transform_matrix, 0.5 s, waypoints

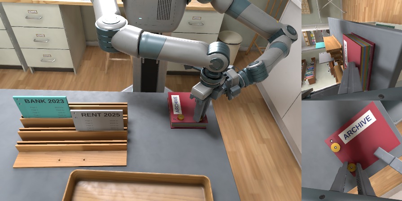R 613 168 858, 0 0 -100, -71 71 0, 23. L 529 181 853, 30 -88 -37, -13 35 -93, 0. Base. Camera 1159 -49 1479, -71 4 -71, 1 100 5
right matrix: -0.707 -0.707 0.004 0.613 -0.707 0.707 0.003 0.168 -0.005 -0.001 -1.000 0.858; gripper: 0.023
left matrix: -0.945 -0.134 0.298 0.529 -0.326 0.348 -0.879 0.181 0.014 -0.928 -0.372 0.853; gripper: 0.000
base: 0.000 0.000 0.000

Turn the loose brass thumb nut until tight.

right matrix: -0.957 -0.291 0.004 0.614 -0.291 0.957 0.000 0.169 -0.003 -0.001 -1.000 0.857; gripper: 0.015
left matrix: -0.944 -0.164 0.285 0.528 -0.327 0.383 -0.864 0.181 0.033 -0.909 -0.416 0.834
